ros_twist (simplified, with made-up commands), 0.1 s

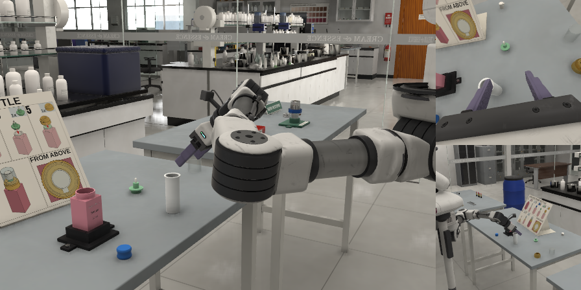R 729 -183 124, 67 -22 -70, -32 -95 -1, 66. Base. Camera 423 838 428, 22 -94 -25, -97 -23 0

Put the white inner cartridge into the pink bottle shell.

twist: {linear: {x: -0.005, y: 0.155, z: 0.067}, angular: {x: 0.00, y: 0.01, z: 0.18}}
gripper: {position: 0.066}
cmd_vel: {linear: {x: 0.000, y: 0.000}, angular: {z: 0.00}}
